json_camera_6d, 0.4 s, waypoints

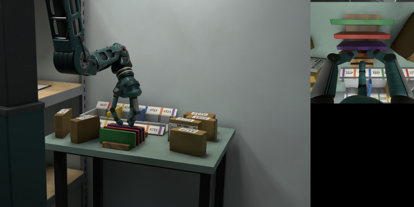R -100 63 1461, -3 98 21, -65 -18 73, 28, tips 0 -22 153, 19 11 152, -19 11 153. Base. Camera 455, 2 -98 -22
{"arm": {"position": [-0.100, 0.063, 1.461], "rotation": [-0.755, 0.118, -0.644, -0.655, -0.178, 0.735], "gripper": 0.028, "thumb": [0.000, -0.022, 0.153], "index": [0.019, 0.011, 0.152], "middle": [-0.019, 0.011, 0.153]}, "base": [0.000, 0.000, 0.000]}

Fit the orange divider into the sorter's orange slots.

{"arm": {"position": [-0.099, 0.063, 1.466], "rotation": [-0.756, 0.119, -0.644, -0.655, -0.177, 0.735], "gripper": 0.028, "thumb": [0.000, -0.023, 0.153], "index": [0.018, 0.011, 0.152], "middle": [-0.019, 0.011, 0.153]}, "base": [0.000, 0.000, 0.000]}
